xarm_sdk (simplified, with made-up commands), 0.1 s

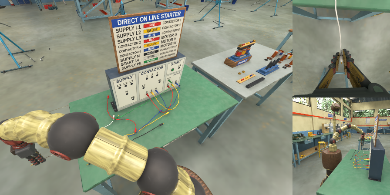R 499 584 83, -3 15 -99, -99 -16 0, 12. Base. Head -25 46. Camera 50 164 802, 62 -30 -72, -43 -90 1
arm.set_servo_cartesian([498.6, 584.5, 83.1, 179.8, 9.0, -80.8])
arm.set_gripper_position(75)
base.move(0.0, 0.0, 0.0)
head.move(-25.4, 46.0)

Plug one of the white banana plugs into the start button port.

arm.set_servo_cartesian([495.1, 590.0, 83.0, 179.8, 9.0, -80.8])
arm.set_gripper_position(39)
base.move(0.0, -0.1, 0.0)
